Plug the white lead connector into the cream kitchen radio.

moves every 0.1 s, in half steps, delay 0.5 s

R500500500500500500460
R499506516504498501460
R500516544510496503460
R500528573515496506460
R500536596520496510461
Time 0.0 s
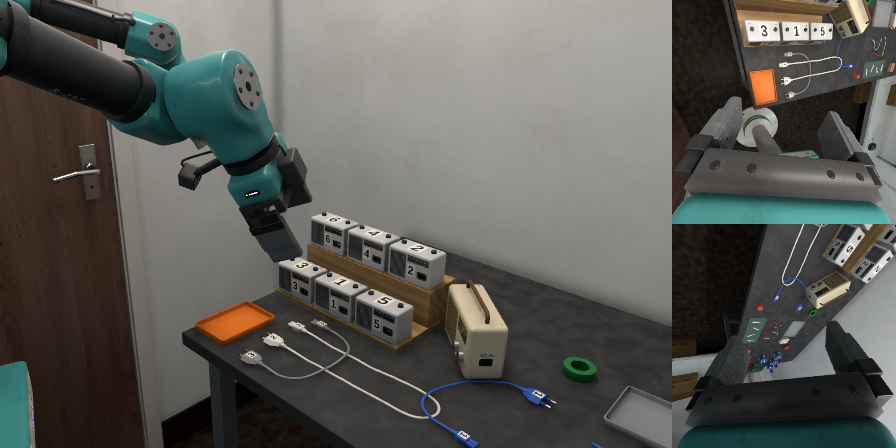C521 R488570422539588528507467594094 L440569539552585491546463419094

R500542608521498512500
R499548612523502515500
R498552614520504516500
R498552610518506518500
R500556610515508519500
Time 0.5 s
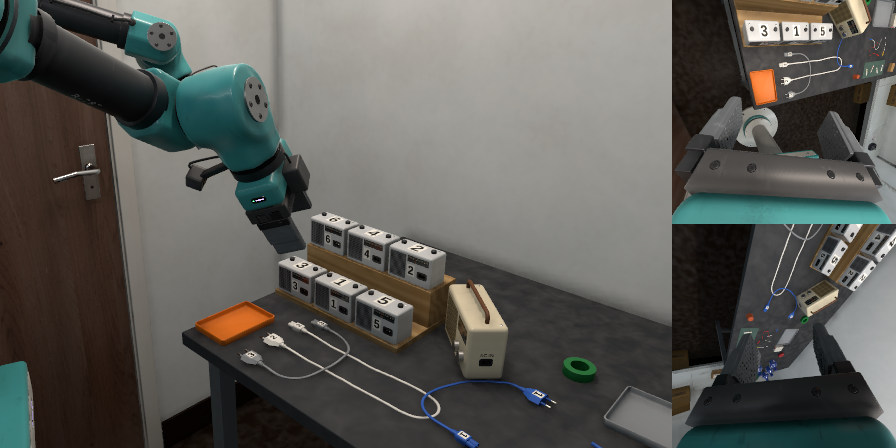C521 R488574434535586536506459591062 L440569539552585491546463419094

R499558606513510520500
R499562606508512521500
R498564601504514522500
R498570595500516523500
R496574593495516524500
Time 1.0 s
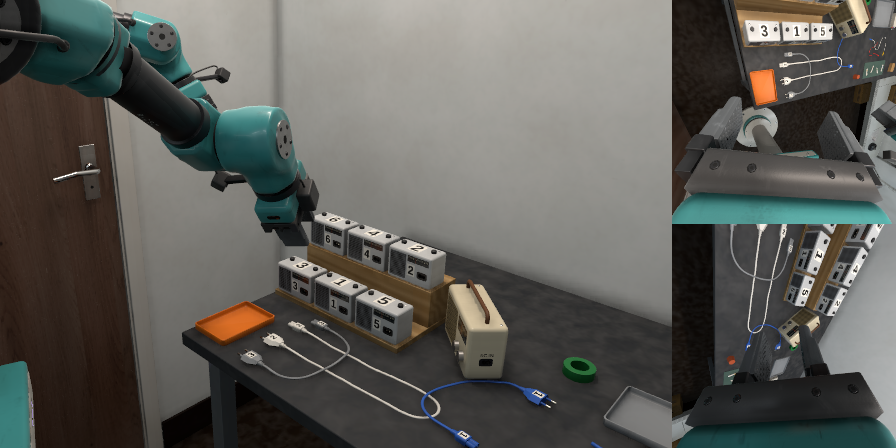C521 R488587464524583551516445582036 L440569539552585491546463419094

R497580589489516524500
R498584580485514525500
R495594574480514526500
R494598565476514526500
R493604554471512529500
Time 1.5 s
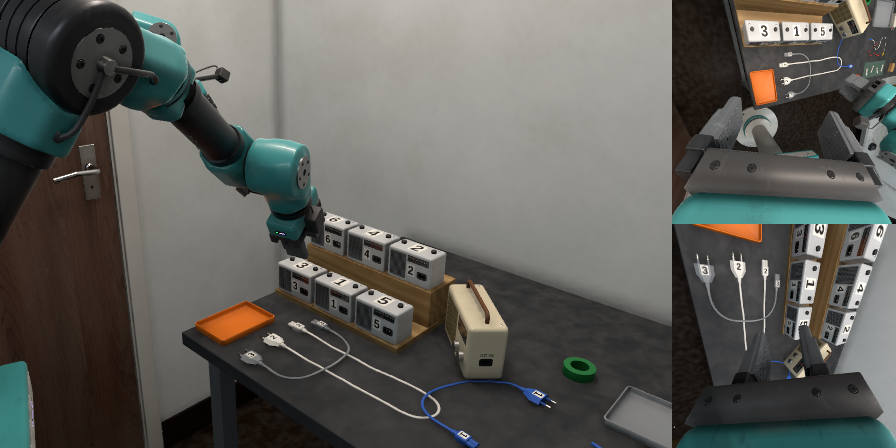C521 R487605491514585551538448576036 L440569539552585491546463419094

R495608540469510529500
R495596524472508523500
R495574509478506519500
R498540501487504511500
R500518500
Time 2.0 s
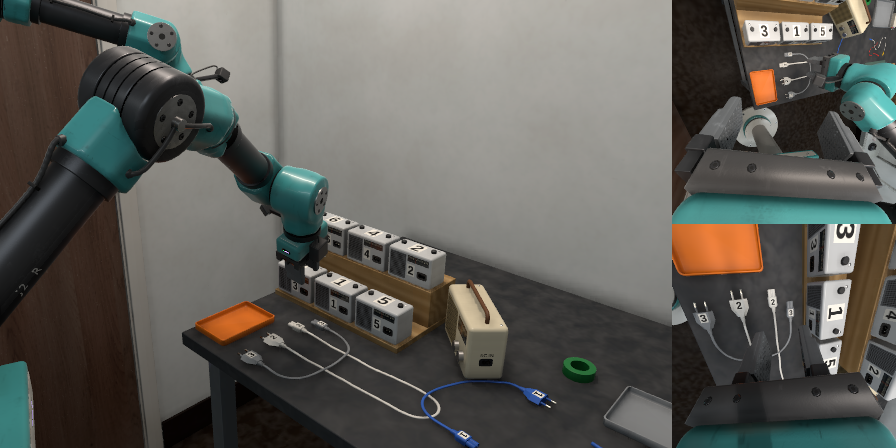C521 R486630511498594534558474577036 L440569539552585491546463419094

R500502500
hold
hold
hold
hold
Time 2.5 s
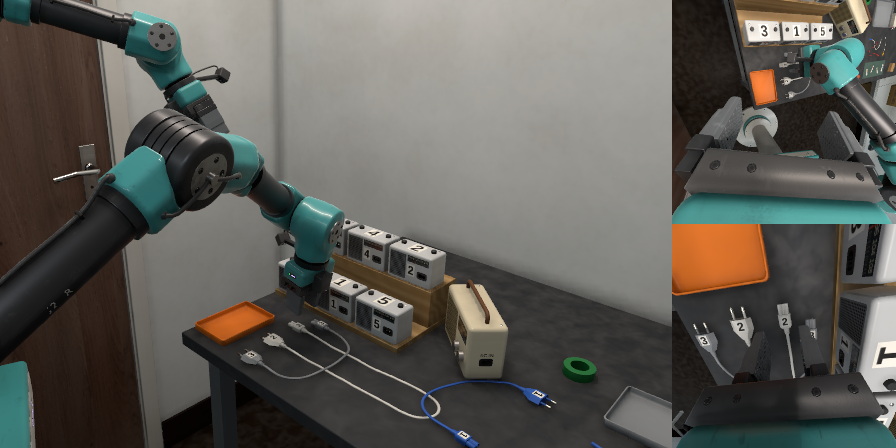C521 R485649516482597515565500576036 L440569539552585491546463419094

R500520500500500500491
R502544501498502499500
R502560501
R500558500499502498500
R500546500499502498500
R500528500
R502514501
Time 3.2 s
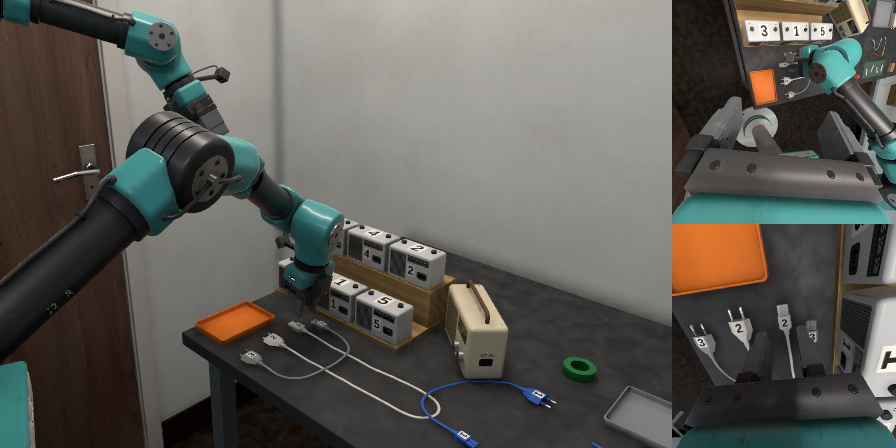C521 R485652516483597515566500576028 L440569539552585491546463419094

hold
hold
hold
hold
hold
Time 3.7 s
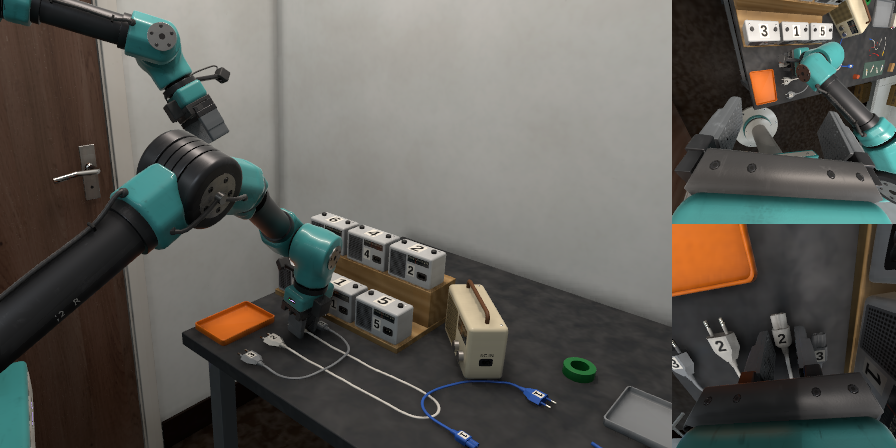C521 R486663516484598514567500575027 L440569539552585491546463419094

hold
R503504497
R506500495500502500500
R504498495
hold
hold
R500500500
R500500500500500500473
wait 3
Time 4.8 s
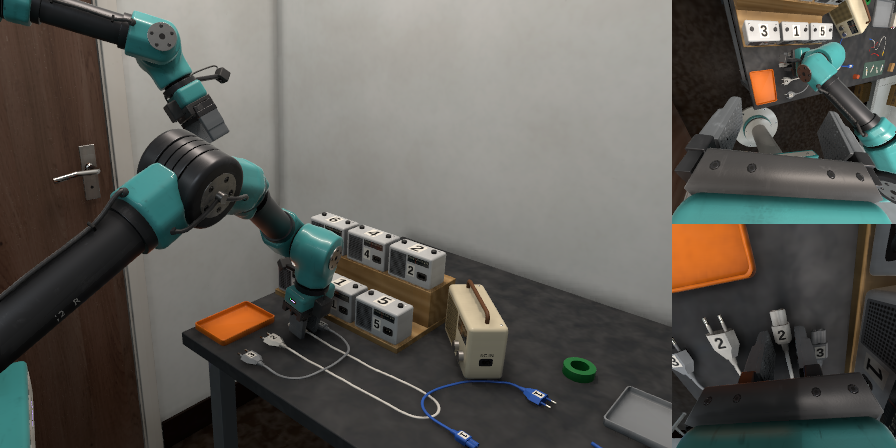C521 R486663515484598514567500574027 L440569539552585491546463419094

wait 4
R496482505506500495500
R490462512513500491500
R486434519521500485500
R486418521526500482500
R486404519528500481500
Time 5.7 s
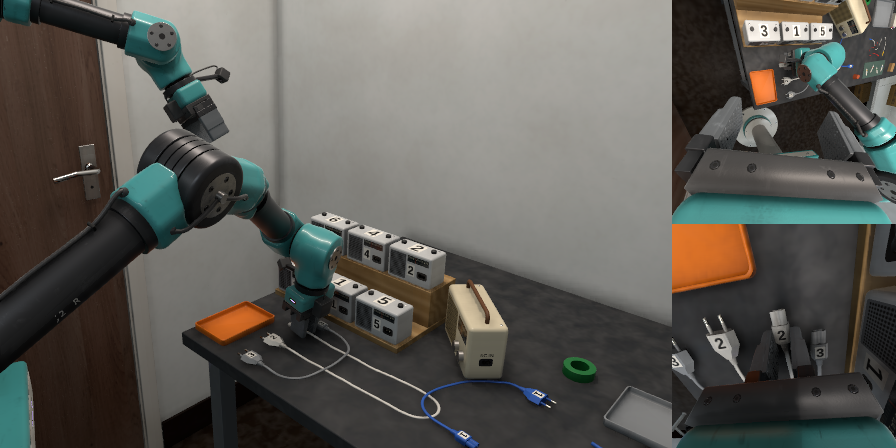C521 R486663515484598514567500574018 L440569539552585491546463419094

R489402516530500484500
R491398516530500484500
R494396513527502485500
R495394511525500486500
R495396509522500488500
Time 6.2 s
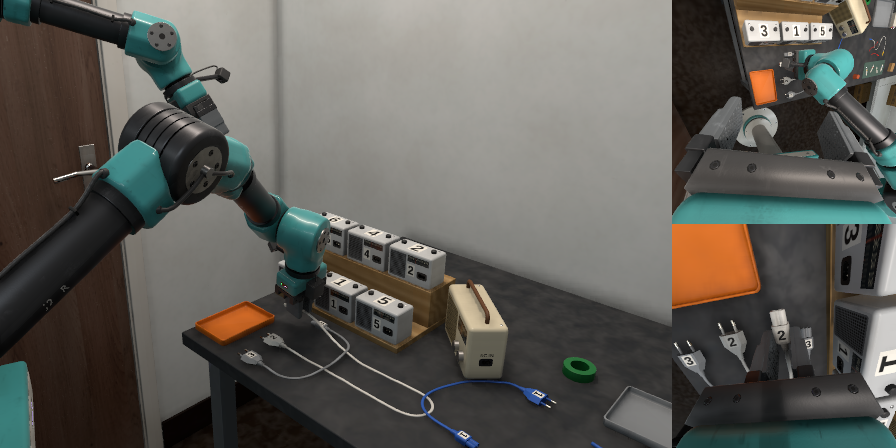C521 R484650519494596528566483573018 L440569539552585491546463419094

R495396509520500489500
R495396509515500490500
R496396505511502491500
R496396505507502490500
R496400505503502490500
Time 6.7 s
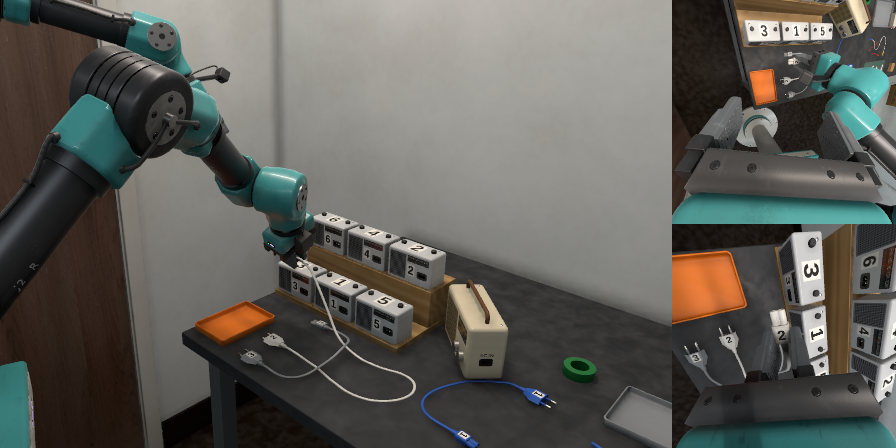C521 R481623523508585551562455565018 L440569539552585491546463419094

R499398504500504492500
R497398503496504491500
R497398503495506490500
R499398504492508491500
R499400502491510493500
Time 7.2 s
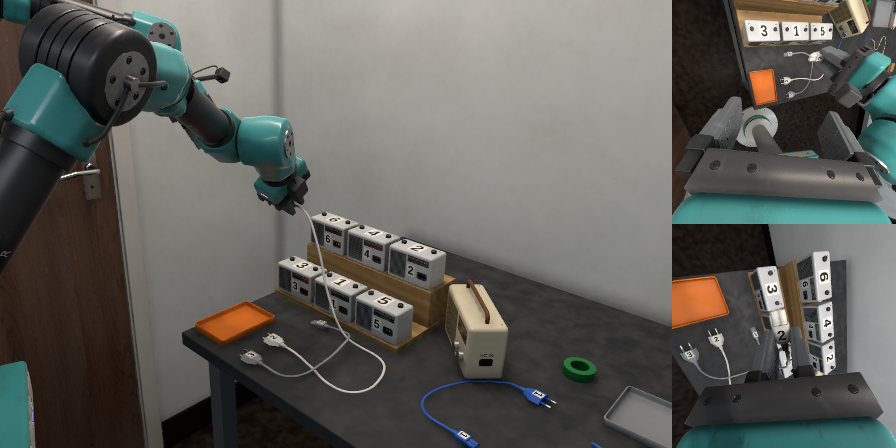C521 R480594524517577562557442557018 L440569539552585491546463419094

R498414501493510494500
R498432499495508496500
R500464500497504497500
R499488502
hold
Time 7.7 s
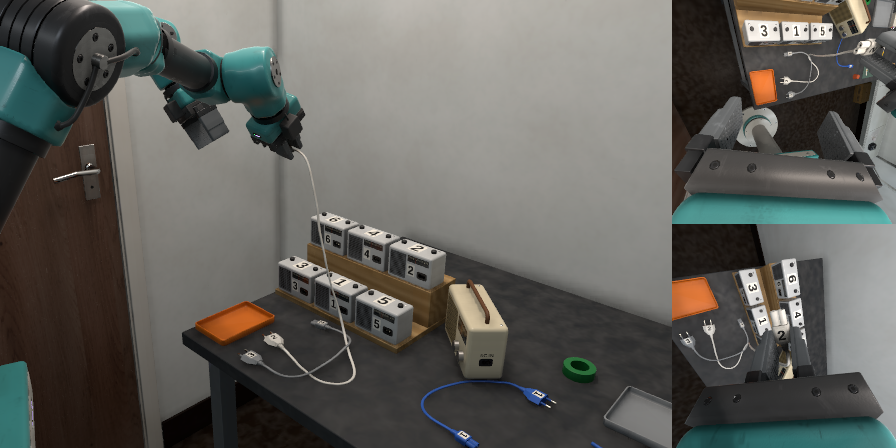C521 R480567525526577558555439557018 L440569539552585491546463419094

hold
hold
hold
hold
hold
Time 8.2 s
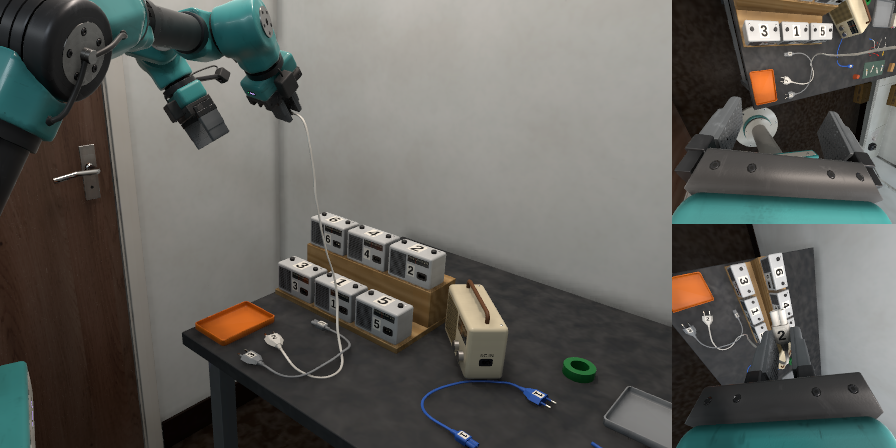C521 R479552525532579553556439556018 L440569539552585491546463419094

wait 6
R521514493499504502500
R542526483501506504500
R565536471502508507500
R579536458502512507500
R589540453504514507500
R588538448504514507500
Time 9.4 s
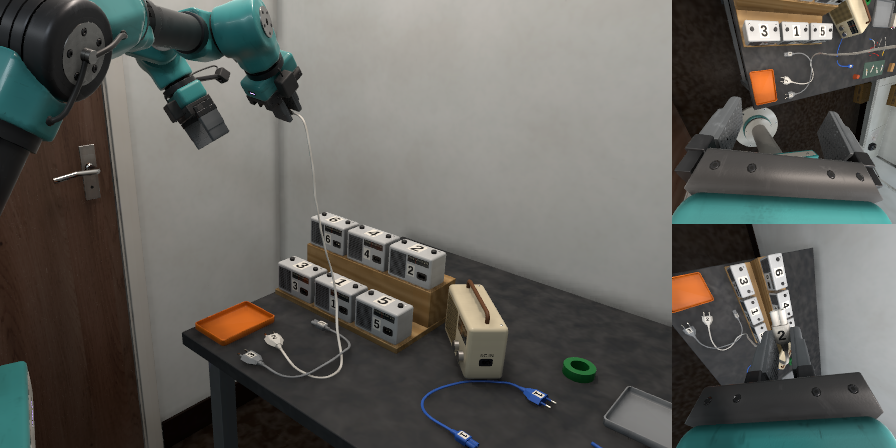C521 R480552525532579553557439556018 L440569539552585491546463419094

R586538446504514507500
R583538445504514507500
R583542445504516509500
R581544444502516509500
R577546443500516508500
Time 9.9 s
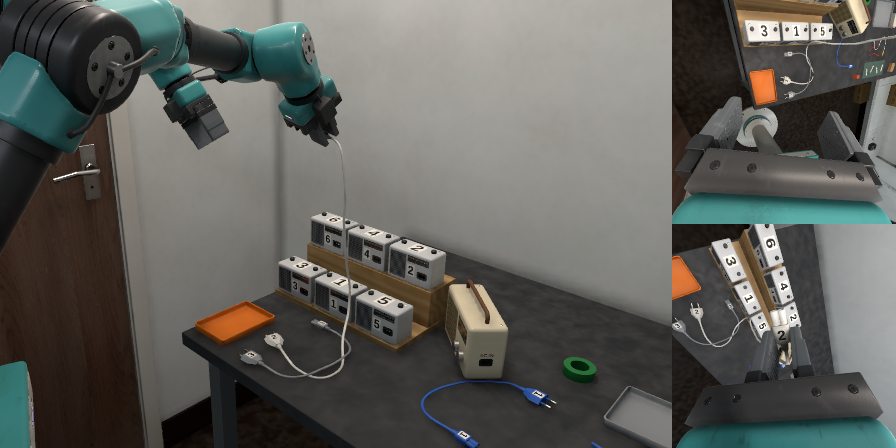C521 R499562515532579552566442548018 L440569539552585491546463419094

R575548442500516508500
R575554442499516510500
R572558444499516510500
R570562443499516512500
R566562444496514513500
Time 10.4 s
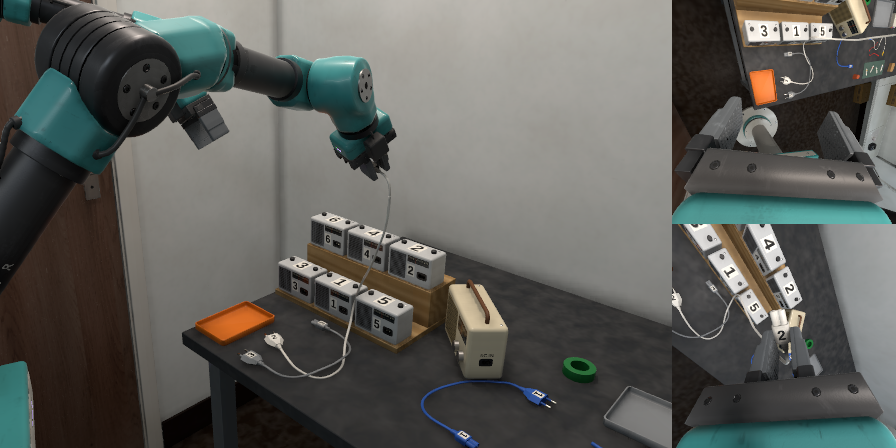C521 R521573500533581549576447537018 L440569539552585491546463419094

R564568444494514513500
R561570447494514513500
R559574448494514515500
R556578450493514517500
R549580452493514517500
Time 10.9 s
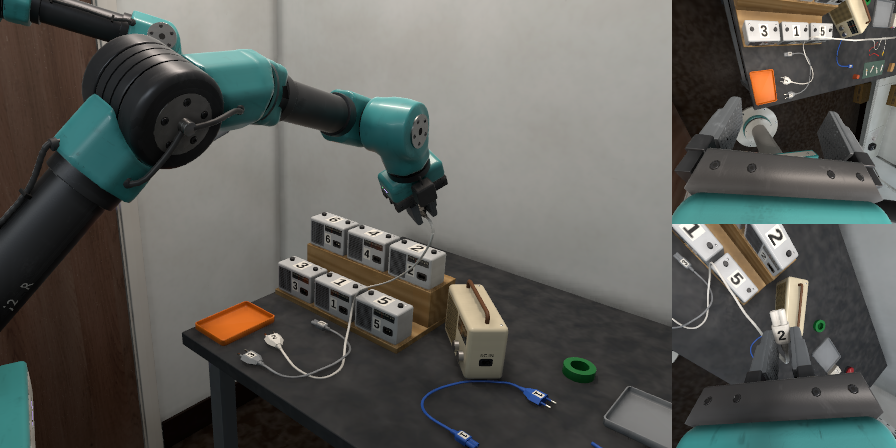C521 R541589484531584544586455525018 L440569539552585491546463419094

R547584453491512518500
R544588456491512518500
R542592462491510518500
R537594467493510519500
R531596471493510519500
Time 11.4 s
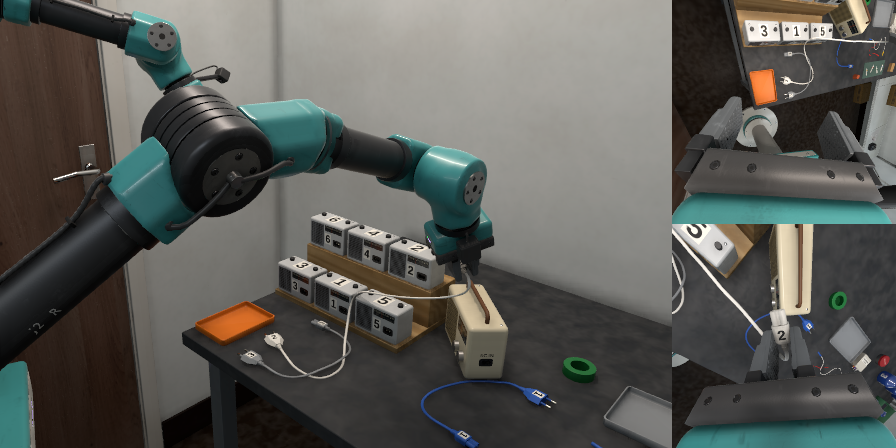C521 R557609470524591535594470515018 L440569539552585491546463419094

R527598479491508518500
R522598490493506517500
R513582499494504513500
R506556508498502508500
R502528509
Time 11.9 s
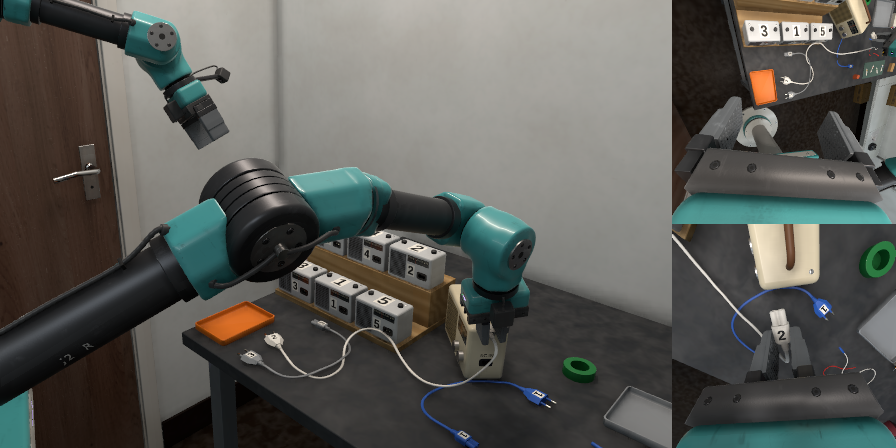C521 R568633459510596526599488507018 L440569539552585491546463419094

hold
R500500500
hold
hold
hold
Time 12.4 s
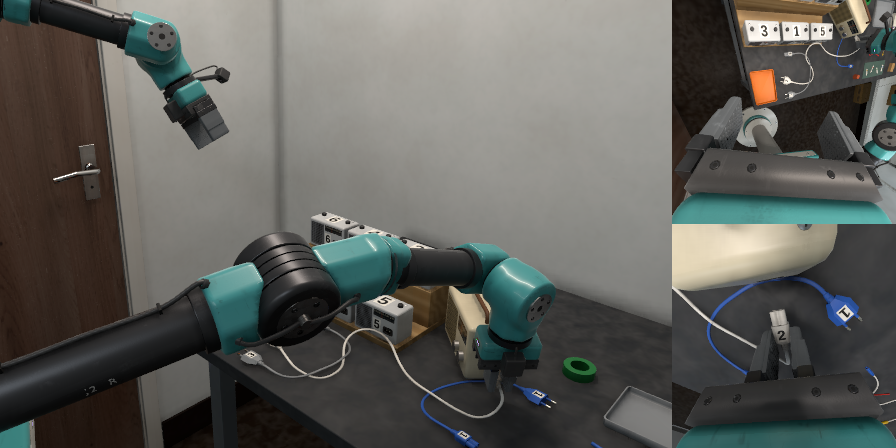C521 R572654458499598521600500503018 L440569539552585491546463419094

hold
R499502512506500502500
R498504522514500502500
R499504527515500500500
R500500523513500499500
R498500516
hold
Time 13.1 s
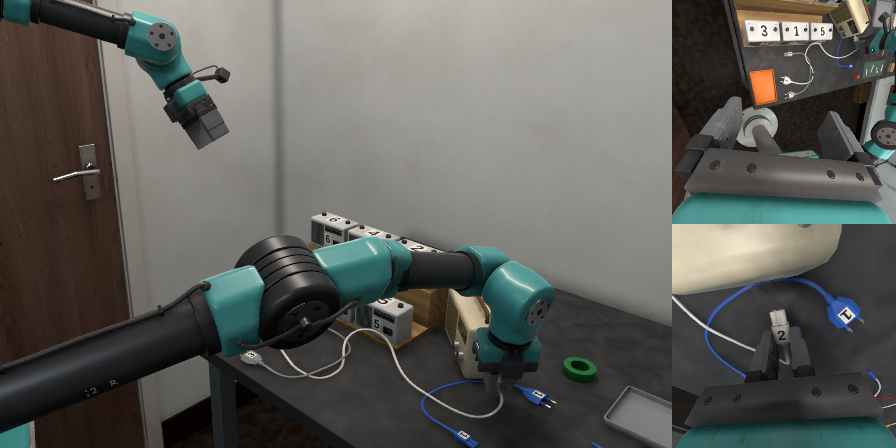C521 R572654458499598522600500503018 L440569539552585491546463419094

hold
hold
hold
hold
hold
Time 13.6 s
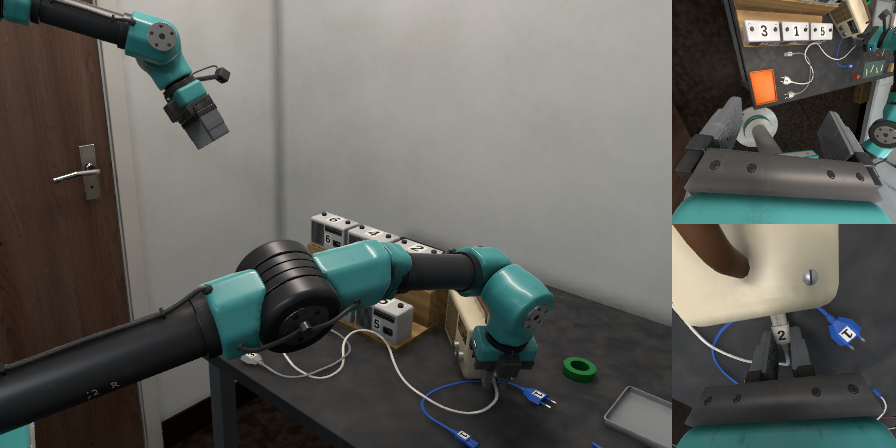C521 R571655464499595531600500503018 L440569539552585491546463419094

R501500502
R500500506
R500502508
R500502508
R500504508
R500504508
R500500500
hold
R501500498 L500500500
